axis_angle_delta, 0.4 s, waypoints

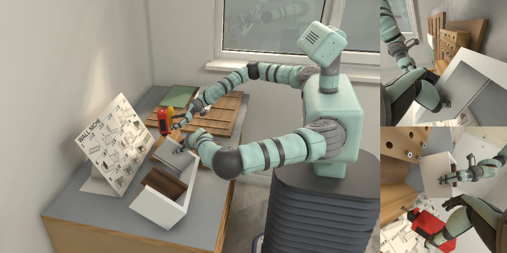R 642 -63 187, 91 25 -34, -27 96 -1, 75, tips 13 -5 105, 20 83 105, 6 83 105. L 590 62 124, 71 6 -70, -8 100 0, 11, tips 4 -23 103, 19 -47 105, 5 -47 106. Base. Camera 254 1094 912, 22 -82 -52, -97 -25 -2

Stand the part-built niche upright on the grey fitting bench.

right position: 0.0 0.0 0.0; gripper: 7.5; thumb: 0.0 0.0 0.0; index: 0.0 0.1 0.0; middle: 0.0 0.0 0.0
left position: -8.4 -0.4 0.0; rotation: 0.05 -0.99 -0.16 27.4; gripper: 0.0; thumb: 0.7 -4.2 -2.4; index: -0.4 2.0 -1.0; middle: -0.2 2.3 -1.5
base: 0.0 0.0 0.0
